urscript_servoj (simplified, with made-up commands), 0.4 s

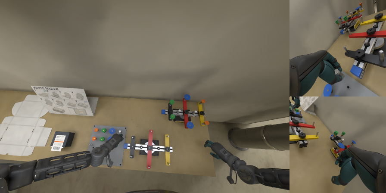R joints -42 102 -49 119 -78 -39 147, 155 -427 1053, 1 0 -100, 93 38 1, 38, tips 15 20 124, 24 73 126, 6 74 125, -10 40 66. L joints 27 62 -101 117 -26 -36 79, 240 184 985, 1 1 -100, -80 60 0, 11, tips 14 -34 124, 24 -58 126, 6 -61 125, -10 -41 60. Torso joints 696. Base. Camera 219 -3 1836, 40 -2 -92, -5 -100 0
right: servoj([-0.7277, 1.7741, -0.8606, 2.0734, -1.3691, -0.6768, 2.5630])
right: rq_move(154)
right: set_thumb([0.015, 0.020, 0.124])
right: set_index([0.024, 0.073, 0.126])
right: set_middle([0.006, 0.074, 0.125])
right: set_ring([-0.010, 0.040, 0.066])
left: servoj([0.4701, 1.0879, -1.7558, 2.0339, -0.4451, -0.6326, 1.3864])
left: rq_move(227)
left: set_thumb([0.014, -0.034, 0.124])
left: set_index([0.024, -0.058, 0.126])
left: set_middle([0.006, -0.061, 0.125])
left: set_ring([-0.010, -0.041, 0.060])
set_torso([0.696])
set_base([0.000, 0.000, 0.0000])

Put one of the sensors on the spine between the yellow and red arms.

right: servoj([-0.7277, 1.7749, -0.8607, 2.0739, -1.3681, -0.6772, 2.5625])
right: set_thumb([0.015, 0.021, 0.124])
right: set_index([0.024, 0.074, 0.126])
left: servoj([0.6551, 1.0726, -1.8644, 2.1948, -0.1663, -0.6244, 0.9934])
left: rq_move(255)
left: set_thumb([0.015, -0.041, 0.123])
left: set_index([0.023, -0.055, 0.124])
left: set_middle([0.006, -0.059, 0.124])
left: set_ring([-0.010, -0.042, 0.058])
set_base([0.000, 0.000, 0.0001])
